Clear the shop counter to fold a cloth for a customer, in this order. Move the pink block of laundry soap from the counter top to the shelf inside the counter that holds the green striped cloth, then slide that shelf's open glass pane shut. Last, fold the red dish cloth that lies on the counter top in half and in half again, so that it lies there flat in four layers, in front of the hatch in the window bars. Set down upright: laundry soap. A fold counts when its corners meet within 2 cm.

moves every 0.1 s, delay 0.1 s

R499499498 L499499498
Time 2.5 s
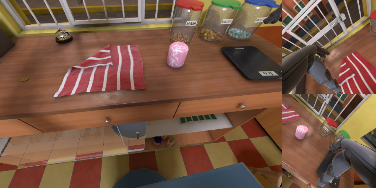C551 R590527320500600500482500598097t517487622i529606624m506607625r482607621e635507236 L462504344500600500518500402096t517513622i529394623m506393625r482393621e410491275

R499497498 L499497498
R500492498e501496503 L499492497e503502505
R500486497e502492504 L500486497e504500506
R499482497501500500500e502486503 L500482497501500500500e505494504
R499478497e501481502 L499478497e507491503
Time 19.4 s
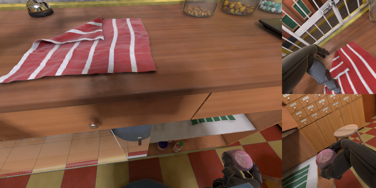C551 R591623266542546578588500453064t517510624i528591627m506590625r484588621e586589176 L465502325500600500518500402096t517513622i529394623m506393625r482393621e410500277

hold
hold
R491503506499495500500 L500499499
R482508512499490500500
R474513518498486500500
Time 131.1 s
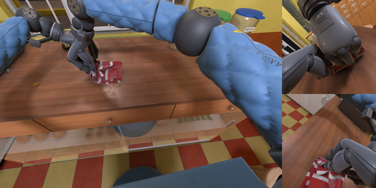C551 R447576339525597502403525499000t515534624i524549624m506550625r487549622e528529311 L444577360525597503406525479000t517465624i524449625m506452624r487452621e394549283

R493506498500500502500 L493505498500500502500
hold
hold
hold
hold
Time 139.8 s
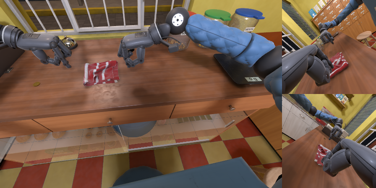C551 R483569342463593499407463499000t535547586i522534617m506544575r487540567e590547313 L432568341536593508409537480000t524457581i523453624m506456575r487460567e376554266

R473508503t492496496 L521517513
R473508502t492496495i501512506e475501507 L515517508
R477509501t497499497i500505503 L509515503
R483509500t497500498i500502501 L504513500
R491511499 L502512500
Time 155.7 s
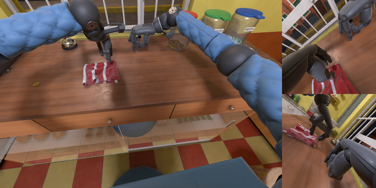C551 R491575384460591502409460506000t523543581i523547624m506544575r487540567e569549318 L464575363500600500520500402030t517476624i526431624m506430624r485430621e406533290

L502512499500499500500
L500507499
hold
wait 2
L499498498
Lt500496500i500502500m500503500r500503500
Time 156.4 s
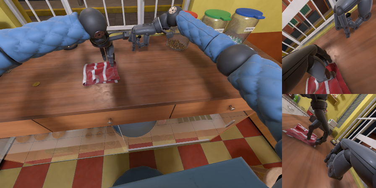C551 R491575384460591502409460506000t523543581i523547624m506544575r487540567e569549318 L465579363500600500521500402030t517476624i526431624m506430624r485430621e407536291

Lt500494500i500504500m500505500r500505500
L499498499i500504500r500505500
Lt500495500i500504500m500505500r500505500
Lt500495500i500504500m500505500r500505500
Lt500495500i500504500m500505500r500505500
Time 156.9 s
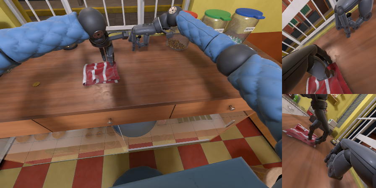C551 R491575384460591502409460506000t523543581i523547624m506544575r487540567e569549318 L465579363500600500521500402018t517470624i525435625m506436625r486436621e406535291

Lt500495500i500505500m500505500r500505500
Lt500495500i500505500m500505500r500505500
Lt500495500i500505500m500505500r500505500
Lt500495500i500505500m500505500r500505500
Lt500495500i500505500m500505500r500506500
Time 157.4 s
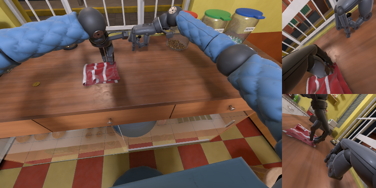C551 R491575384460591502409460506000t523543581i523547624m506544575r487540567e569549318 L465579363500600500521500402003t517462624i524442625m506444625r487444621e406535291

Lt500495500i500505500m500505500r500506500
Lt500494500i499506500m500505500r501506500
Lt500493499i499507499m500505500
Li500505498m500502499
Lt502480493i499513495m500505497
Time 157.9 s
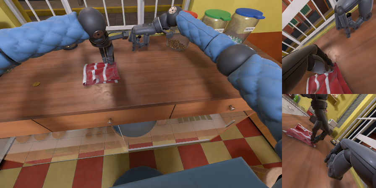C551 R491575384460591502409460506000t523543581i523547624m506544575r487540567e569549318 L465579363500600500521500402000t516459625i524446626m506451625r487452621e406535291

Lt504469486i499517492m500509495
Lt506462481i498520490m500511494
L500496500
L499493502
L499491503
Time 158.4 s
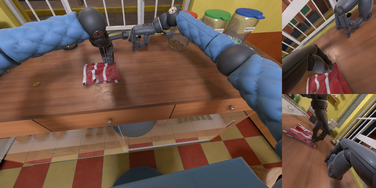C551 R491575384460591502409460506000t523543581i523547624m506544575r487540567e569549318 L465578364500600500521500402000t515455624i524450625m506450625r487452621e407535291

L499490503
L499491504
L498493505
L498495506
L498496507t502503500i500499500m500499500r500496500
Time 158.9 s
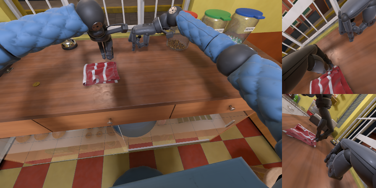C551 R491575384460591502409460506000t523543581i523547624m506544575r487540567e569549318 L464575366500600500521500402000t515455624i524449625m506450625r487452621e408533291

L498497508
L498498507
L498499504i500501499
L499499501t501496499i500503499m500501499
Lm500500499
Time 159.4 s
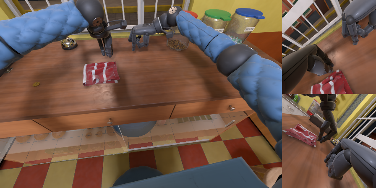C551 R491575384460591502409460506000t523543581i523547624m506544575r487540567e569549318 L463574370500600500521500402000t516459624i524448625m506449625r487448621e410533292

Lt501497499i500502499
Lt500498499i500501499
hold
Lt500497499i500502500m500501500
Lt501496499i500503500
Lt501497499i500503499
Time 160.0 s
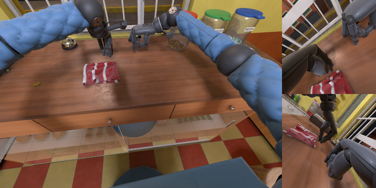C551 R491575384460591502409460506000t523543581i523547624m506544575r487540567e569549318 L463574370500600500521500402000t516458624i524447625m506449624r487448621e410534292

Lt501498499i500502499
hold
Lt500497499i500502499
Lt500496499
hold
hold
hold
hold
Lt501497499
hold
hold
hold
hold
hold
hold
hold
hold
hold
hold
hold
Lt500497499
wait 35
Li500502500
hold
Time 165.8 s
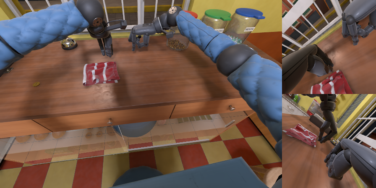C551 R491575384460591502409460506000t523543581i523547624m506544575r487540567e569549318 L463574370500600500521500402000t516458623i524447625m506449625r487448621e410534292

Lt500498499
Li500501499
Li500501499
Lt500497499i500501499
Lt500498499i500501500m500499500r500499500
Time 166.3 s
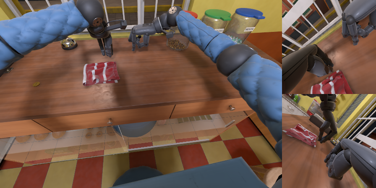C551 R491575384460591502409460506000t523543581i523547624m506544575r487540567e569549318 L463574370500600500521500402000t516458623i524447625m506449624r487448621e410534292

Lt500506500i501494501m500493501r499493500
Lt500515500i501488500m500483502r499490500
Lt500518500i502484500m500488499r499487500
Lt500513500m500489499r499492499
Lr499492500
hold
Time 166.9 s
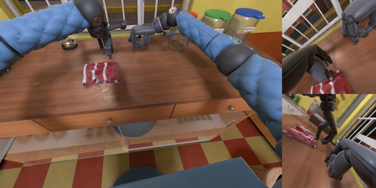C551 R491575384460591502409460506000t523543581i523547624m506544575r487540567e569549318 L463574370500600500521500402027t516475623i525431625m506433624r486435621e410534292

hold
Lt501499500i500501499
hold
L501499496
L502499489
L503499485e495498498
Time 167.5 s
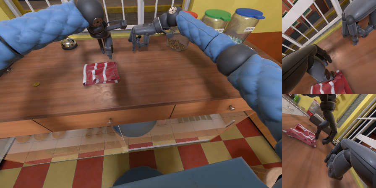C551 R491575383460591502409460506000t523543581i523547624m506544575r487540567e569549318 L463574369500600500521500402028t517475623i525431624m506431625r485431621e409534292

L503499484
L502502486
L501506490
L501508494
L501508497
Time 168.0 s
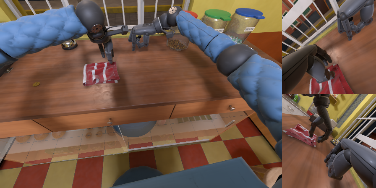C551 R491575384460591502409460506000t523543581i523547624m506544575r487540567e569549318 L465576363500600500521500402028t517475623i525431624m506431625r485431621e406534291

L500508498
L500507499
L500505499
L500502499
hold
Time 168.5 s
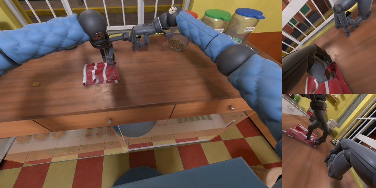C551 R491575383460591502409460506000t523543581i523547624m506544575r487540567e569549318 L465580363500600500521500402028t517475623i525431624m506431625r485431621e406536291

hold
L499500500t500496500i500503500m500505500r500505500
hold
L500500500i500504500m500505500r500506500
L500499500t500497500i500504500m500505500r501506500
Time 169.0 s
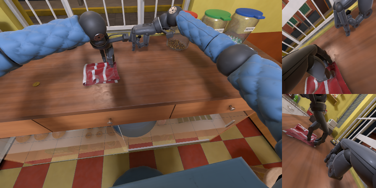C551 R491575384460591502409460506000t523543581i523547624m506544575r487540567e569549318 L465581363500600500521500402021t517472623i525434624m506436625r486436621e406537291

L500499500m500505500r500506500
L500499500t500497500i500504500m500505500r501506500
L500499501t500497500i500504500m500505500r501506500
Lt500497500i500504500m500505500r501506500
L499498500t500497500i500504500m500505500r501506500
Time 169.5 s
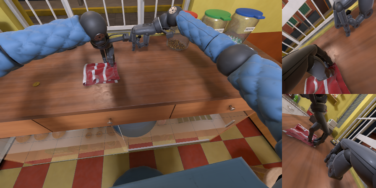C551 R491575384460591502409460506000t523543581i523547624m506544575r487540567e569549318 L465581364500600500521500402010t517468623i525440624m506443625r487445621e407537291

L499498500t500497501i500504501m500505500r501506499
Lt500497500i500504500m500505499r500506499
Lt500496500i499505500m500506500
Lt500494500i499506500m500505500r500502500
Li499505500
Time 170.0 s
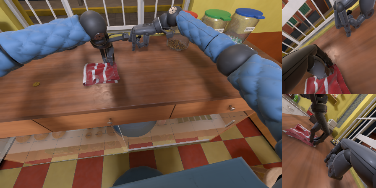C551 R491575384460591502409460506000t523543581i523547624m506544575r487540567e569549318 L464581365500600500521500402000t517464624i524446625m506451625r487453621e407537291

Lt500494500i499506499
Lt500492499
Lt501490497i499507498m500504498
Lt502477491i499515494m500508496
Lt504466483i498522490m500512493
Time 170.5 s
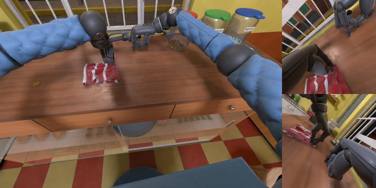C551 R491575384460591502409460506000t523543581i523547624m506544575r487540567e569549318 L464581365500600500521500402000t517463625i524448625m506451626r487453621e407537291

L500496500t505463481i498523489m500512493
L499493501
L499491501
L499491502
L500492503
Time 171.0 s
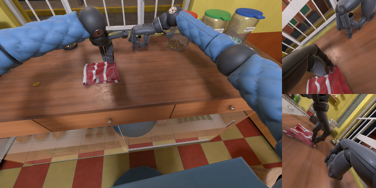C551 R491575384460591502409460506000t523543581i523547624m506544575r487540567e569549318 L464578366500600500521500402000t517462624i524448625m506451625r487453621e408535291

L499493504
L499494505
L499495506
L500496506
L499497506
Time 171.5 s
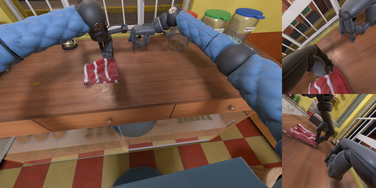C551 R491575383460591502409460506000t523543581i523547624m506544575r487540567e569549318 L464576369500600500521500402000t517462624i524448625m506451625r487453621e410534292

L499497503
L499498500
hold
hold
R502499488500503500500 L500499499
R504499478500506501500
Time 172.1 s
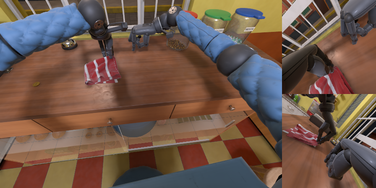C551 R491575383460591503409460506000t523543581i523547624m506544575r487540567e572550317 L464576370500600500521500402000t517462624i524448625m506451625r487453621e410534292

R507499471501508501500e544507490
R507498466501510501500
R505499462500510502500
R502501459500509502500
R498502459500507502500
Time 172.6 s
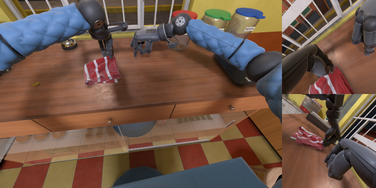C551 R494575367459591511412458521000t523543581i523547624m506544575r487540567e596551310 L464575370500600500521500402000t517462624i524448625m506451625r487453621e410534292

R493502462500504501500
R489504466499502501500e507493497
R486505469499501500500e501495500
R484504473
R481504478
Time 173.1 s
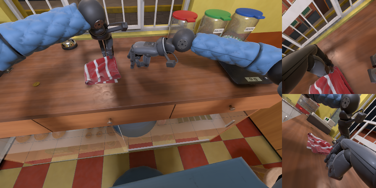C551 R489578349458590513414456527000t523543581i523547624m506544575r487540567e601548308 L464576371500600500521500402000t517462624i524448625m506451625r487453621e410534292

R479504484
R479503490
R480502495
R483502497
R487504497
